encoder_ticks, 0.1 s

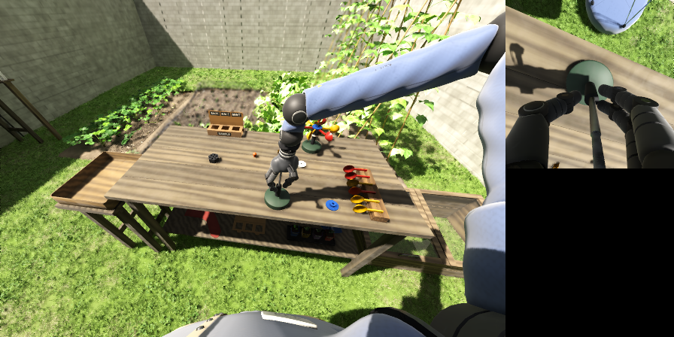R joints 113 36 -122 124 -63 5 78, 622 -153 927, 1 4 -100, -12 99 3, 27, tips 0 -26 176, 15 24 178, -15 24 178. Torso joints 690. Base. Camera 139 -10 1509, 72 -3 -70, -5 -100 0
3338,2457,657,3464,1332,2107,2931,27,0,-26,176,15,24,178,-15,24,178,690,0,0,2048

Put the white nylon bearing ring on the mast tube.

3338,2457,657,3465,1332,2107,2931,33,0,-28,176,15,27,178,-15,26,178,690,0,0,2048
